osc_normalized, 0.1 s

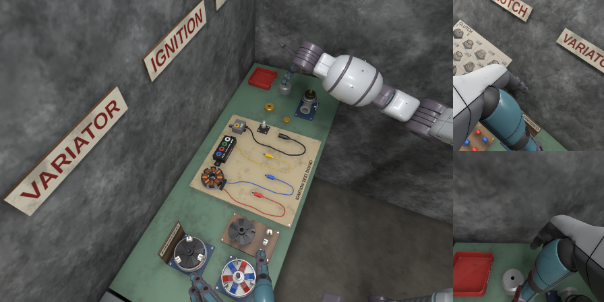R 499 -867 120, 35 -22 -91, -55 -84 -1, 73, tips 21 -7 153, 22 118 155, 8 55 93. L 598 5 315, 47 -75 -47, -86 -52 -3, 119, tips 21 13 152, 30 -130 154, 6 -130 154. Base. Camera 537 133 921, 17 -56 -81, -98 -20 -7

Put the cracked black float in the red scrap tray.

[-0.099, 0.094, 0.065, -0.013, -0.017, 0.072, -0.02, 0.000, 0.000, 0.000, -0.006, -0.024, 0.002, 0.000, 0.000, 0.000, 0.000, 0.000, 0.000, 0.000, 0.000, 0.000, -1.00, 0.000, 0.000, 0.000, 0.000, 0.000, 0.000, 0.000, 0.000, 0.000, 0.000, 0.000, 0.000]
